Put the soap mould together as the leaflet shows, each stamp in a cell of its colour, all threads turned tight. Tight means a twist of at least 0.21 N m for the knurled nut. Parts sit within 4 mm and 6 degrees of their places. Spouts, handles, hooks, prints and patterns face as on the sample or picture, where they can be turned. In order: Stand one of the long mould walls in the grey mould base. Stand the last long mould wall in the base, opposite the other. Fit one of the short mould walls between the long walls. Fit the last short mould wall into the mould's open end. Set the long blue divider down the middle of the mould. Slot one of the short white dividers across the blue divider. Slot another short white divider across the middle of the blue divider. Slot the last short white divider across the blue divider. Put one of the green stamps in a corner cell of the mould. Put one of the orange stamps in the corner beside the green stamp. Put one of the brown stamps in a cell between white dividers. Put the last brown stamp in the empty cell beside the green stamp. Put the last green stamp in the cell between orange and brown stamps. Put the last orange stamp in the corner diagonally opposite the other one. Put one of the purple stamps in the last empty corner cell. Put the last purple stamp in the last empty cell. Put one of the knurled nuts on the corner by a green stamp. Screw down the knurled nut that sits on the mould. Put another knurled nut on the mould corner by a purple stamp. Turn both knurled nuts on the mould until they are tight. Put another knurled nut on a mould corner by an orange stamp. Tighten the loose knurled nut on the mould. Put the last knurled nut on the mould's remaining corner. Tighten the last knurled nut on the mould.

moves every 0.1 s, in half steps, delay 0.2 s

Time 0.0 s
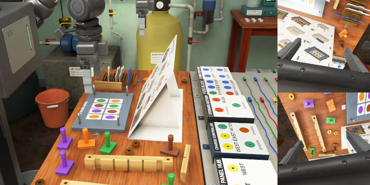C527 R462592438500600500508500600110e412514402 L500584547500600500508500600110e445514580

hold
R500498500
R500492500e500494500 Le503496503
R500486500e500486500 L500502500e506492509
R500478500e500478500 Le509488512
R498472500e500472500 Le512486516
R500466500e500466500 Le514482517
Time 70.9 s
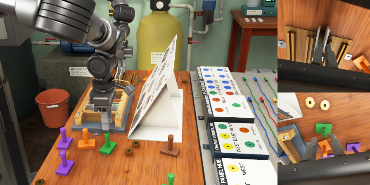C527 R468634448500600500489500401034e458534396 L474650597500600500599500489009e454548645

hold
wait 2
L498478500e504482499
L498452500
L500426500
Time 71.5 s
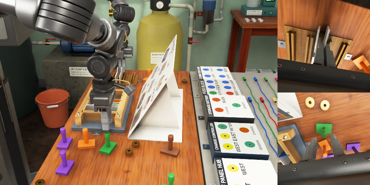C527 R468634448500600500489500401034e458534396 L474650597500600499599500489003e454548645

L500416500
L500420500
L500436500
L500462500
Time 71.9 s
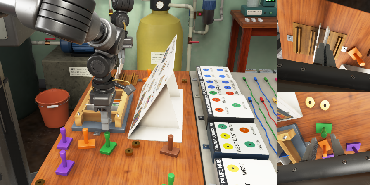C527 R468634448500600500489500401034e458534396 L474636597500600499599500489003e454540647

hold
hold
hold
hold
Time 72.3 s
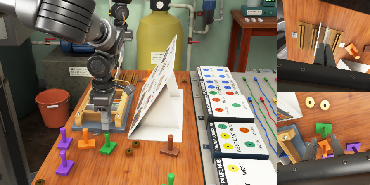C527 R468634448500600500489500401034e458534396 L474629597500600499599500489003e453534648

L496500474500512500500
L494500448500526500500e534496460
L492500418502540500500
L490498404502548500500
L488500392500554500500
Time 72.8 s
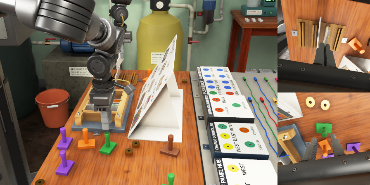C527 R468634448500600500489500401034e458534396 L474629591500600500598500478003e456535645

L487500388498558500500
L487500388498558500500
L488498386500558500500e546502387
L488498386500556500500e542486376
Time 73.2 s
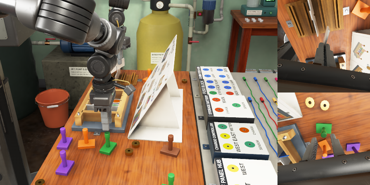C527 R468634448500600500489500401034e458534396 L472629570500600500583500444003e467535628

L488498384500558500500e535474373
L488498386498558500500e525480373
L486500386498558500500e516490380
L487500388500556498500
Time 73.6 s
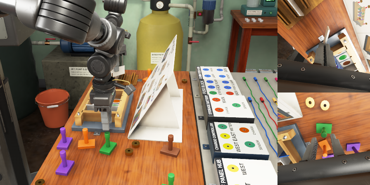C527 R468634448500600500489500401034e458534396 L469629548499600500555500417003e476534605

L489498388500558498500
L487502390500556500500
L489504396498552500500
L489514416498542500500
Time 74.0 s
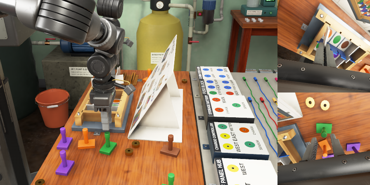C527 R468634448500600500489500401034e458534396 L467629526500600500519500402003e478532581

L494520436498532498500
L496528466500520500500e490530465
L498528484e494528481
L499520496500502500500
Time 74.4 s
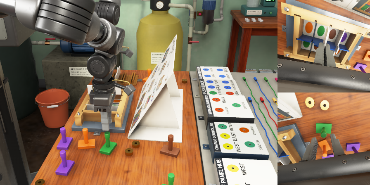C527 R468634448500600500489500401034e458534396 L466632510500600500492500400003e476534564

hold
hold
hold
L498502502
L498508502
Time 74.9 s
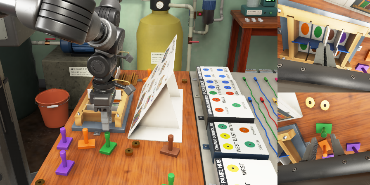C527 R468634448500600500489500401034e458534396 L465635509500600500489500401003e475538561

L500514500
L500518500
L500524500
L498528500
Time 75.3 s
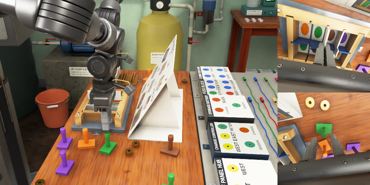C527 R468634448500600500489500401034e458534396 L465637509500600500490500401003e475539561

L500526500
L500516500
L500506500
hold
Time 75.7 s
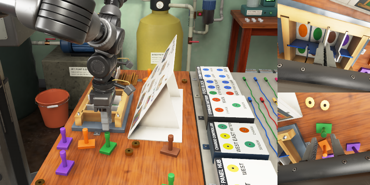C527 R468634448500600500489500401034e458534396 L465642509500600500490500401003e474543561

hold
L500500500
hold
L500504500
L500508500
L500514500
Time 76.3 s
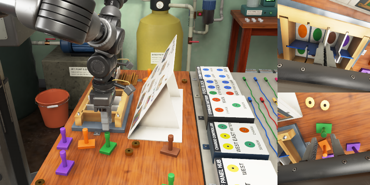C527 R468634448500600500489500401034e458534396 L465643509500600500490500401003e474543561

L498518500
L498518500
L500514500
L500508500
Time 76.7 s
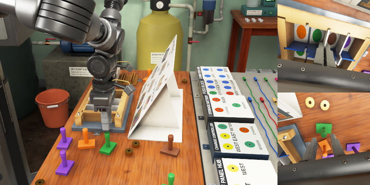C527 R468634448500600500489500401034e458534396 L465646509500600500490500401003e473545561

L500504500
hold
hold
hold
L500502500500500500513
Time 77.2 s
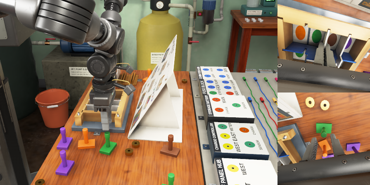C527 R468634448500600500489500401034e458534396 L465647509500600500490500401003e473547560

L500500500
hold
L500496502
L500480502
L500458502
L500442508500506500500
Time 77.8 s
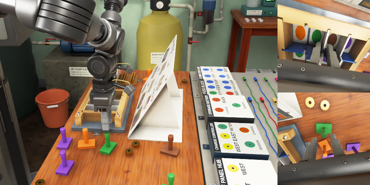C527 R468634448500600500489500401034e458534396 L465647509500600500490500401016e473546560

L499436521500512500500
L502446547500526500500
L503462569500540500500
L505482593500554500500
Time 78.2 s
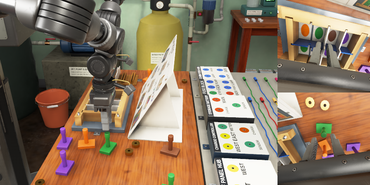C527 R468634448500600500489500401034e458534396 L465637511500600500486500401016e475539563

L504494608500562500500e511470594
L506500616500566500500e506474599
L504500616500568502500e503476602
L504500618500568502500e495480606
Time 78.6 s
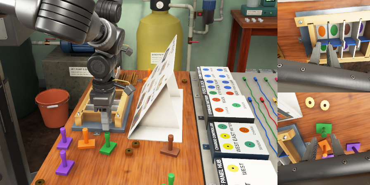C527 R468634448500600500489500401034e458534396 L466632527500600500454500411016e478532578

L504500618500568500500
L504500618500568500500
L504500616500568500500
L506500616500568500500e464504621
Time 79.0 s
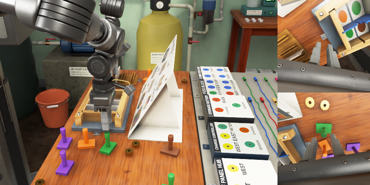C527 R468634448500600500489500401034e458533397 L467632550500600500420500441016e477528599

L505502614500568500500e456508621
L503510602500560500500e454516607
R500498500e500498500 L503516585500550500500e456524586
L502526561502536500500e467532561
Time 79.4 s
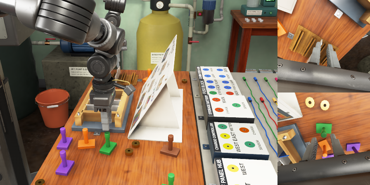C527 R468634448500600500489500401034e458534396 L468632573500600499402500483016e470527623

L503530538502524500500
L502520516
hold
L500500498500500500500
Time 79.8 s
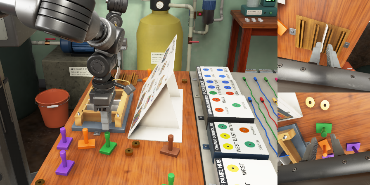C527 R468634448500600500489500401034e458533396 L468637586500600500400500509016e463532636

hold
hold
L500518500
L500536500
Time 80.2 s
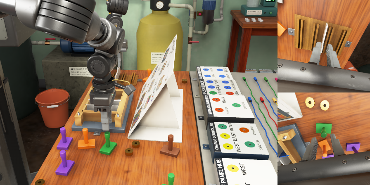C527 R468634448500600500489500401034e459533397 L468638586500600500401500511016e463533636

L500550502
L500550500
L500542500
L500530500
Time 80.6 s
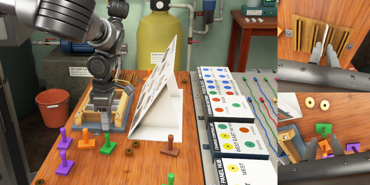C527 R468634448500600500489500401034e459533397 L468644586500600500401500511016e463537635

L500514500
hold
hold
L500500500500500500484
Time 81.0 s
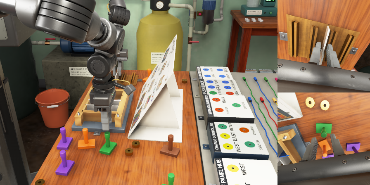C527 R468634448500600500489500401034e459533397 L468650586500600500401500511016e463543634

hold
hold
hold
hold
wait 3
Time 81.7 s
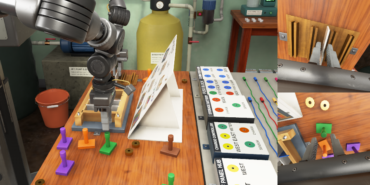C527 R468634448500600500489500401034e459533397 L468650586500600500401500511012e463543634

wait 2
L500476500
L500452500
L500426500
L498416500e498436511
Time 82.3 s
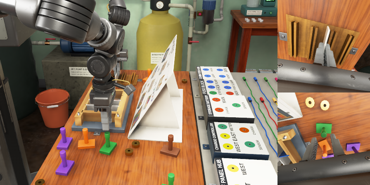C527 R468634448500600500489500401034e459533397 L468649586500600500401500511003e463542635

L500420500e499436506
L500434500e498448502
L500464500e497470505
L500486500
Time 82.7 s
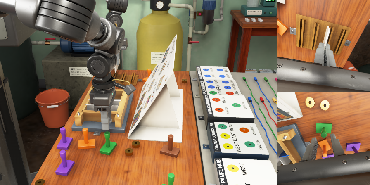C527 R468634448500600500489500401034e459533397 L468634586500600500401500511003e462530637

hold
hold
hold
L499500478500486500500
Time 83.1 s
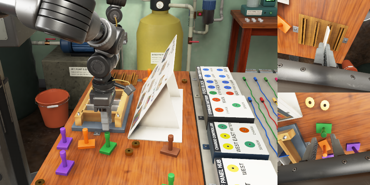C527 R468634448500600500489500401034e459533396 L468629587500600500401500511003e462527637

L498500455500470500500
L498500429500454500500
L497500415500444500500
L497500404500436500500
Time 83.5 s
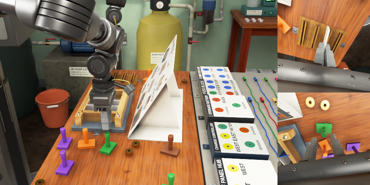C527 R468634448500600500489500401034e459533396 L468629581500600500400500498003e464527634

L497500404500434500500
L498498402500434498500e536506404
L496498400500432500500
L496498400500432500500
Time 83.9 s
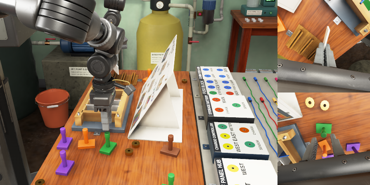C527 R468634448500600500489500401034e459533397 L468629563500600500410500457003e472530618

L496500400500432500500
L498500402500434498500
L497500404500434500500
L495502407498434500500
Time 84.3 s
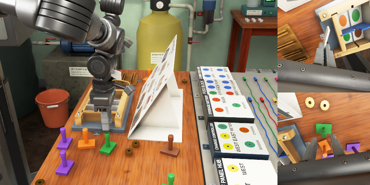C527 R468634448500600500489500401034e459533397 L467629543500600500438500422003e477532598

L497504413500440500500
L498514429500452500500
L498522445500464500500
L500528471500478498500
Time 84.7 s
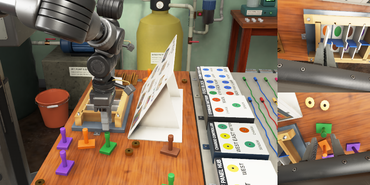C527 R468634448500600500489500401034e459533397 L467630525500600500476500403003e478536581

L499530488e496518482
L502520498
hold
hold
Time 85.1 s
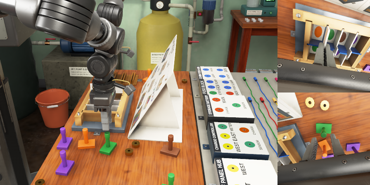C527 R468634448500600500489500401034e459533397 L467635520500600500489500401003e477540574

L498500500500498500500
hold
hold
hold
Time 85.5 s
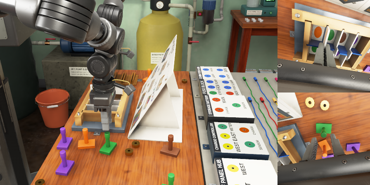C527 R468634448500600500489500401034e459533397 L467636520500600500489500401003e477541573

L500502500
L500506500
L498512500
L498518500
L500524500
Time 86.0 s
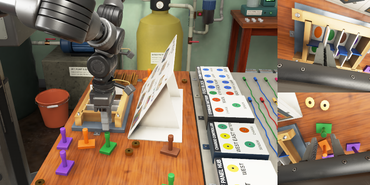C527 R468634448500600500489500401034e459533397 L466636520500600500490500401003e477541573

L500530500
L500526500
L500516500
L500506500
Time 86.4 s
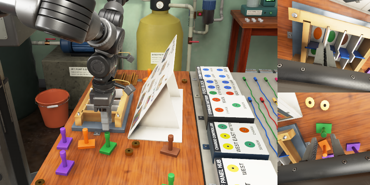C527 R468634448500600500489500401034e459533397 L466641520500600500490500401003e476545573

hold
hold
hold
R496518501 L500506500
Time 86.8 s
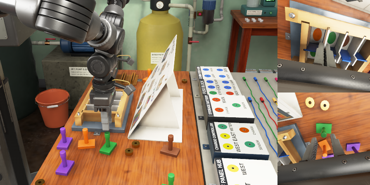C527 R468634448500600500489500401034e459533397 L466643520500600500490500401003e476546573

R494538501 L500512500
R494550501 L500518500
R498550502 L500518500
R500542500 L500516500
R500530500 L500512500
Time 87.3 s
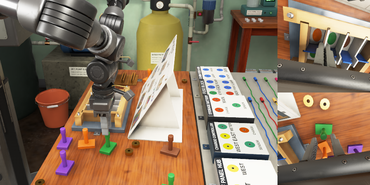C527 R467640448500600500489500401034e459538397 L466645520500600500490500401003e475548572

hold
R498504502
hold
R500500500500500500466
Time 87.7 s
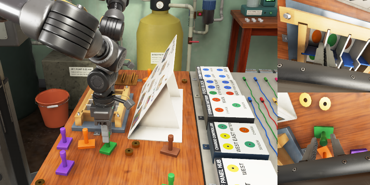C527 R467646448500600500489500401034e459542398 L467647520500600500489500401003e475549572

hold
hold
hold
hold
hold
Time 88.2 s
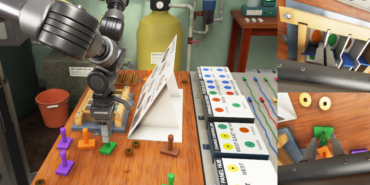C527 R467646448500600500489500401034e459542398 L466647520500600500489500401003e475549572

hold
hold
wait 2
R500480502500500500506 L498502502500500500513
R500458502 L498500502
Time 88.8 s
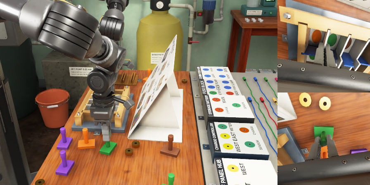C527 R467646448500600500489500401016e459542398 L466647520500600500489500401003e475549572

R500434500
R498424502 L500496500
R498422511500504500500 L500478500
R496430526500512500500 L502458502500500500518
